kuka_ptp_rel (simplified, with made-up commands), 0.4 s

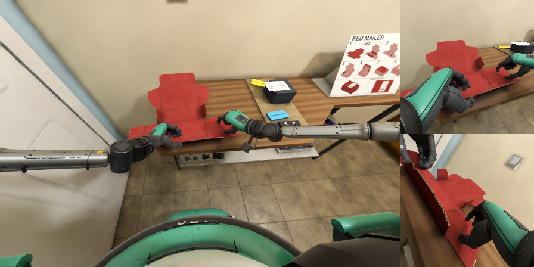R joints 88 65 -124 113 132 18 -55, 485 -151 849, 38 28 -88, 70 54 47, 22, tips 15 21 124, 15 72 126, 6 43 75, -10 40 66, -21 39 60. L joints 90 58 -123 132 -8 -41 138, 406 42 893, 13 -61 -78, -99 -1 -15, 26, tips 15 -26 124, 21 -67 126, 4 -68 125, -13 -68 122, -27 -70 109. Torso joints 282. Base. Head -6 49. Camera 113 -7 1327, 58 -6 -81, -10 -100 1

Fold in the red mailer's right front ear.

R: PTP_REL {A1 0.20, A2 0.06, A3 -0.08, A4 0.09, A5 0.20, A6 -0.04, A7 -0.15}
R: GRIP(27.6)
L: PTP_REL {A1 -4.74, A2 -1.25, A3 2.04, A4 -2.53, A5 -2.84, A6 -0.09, A7 0.45}
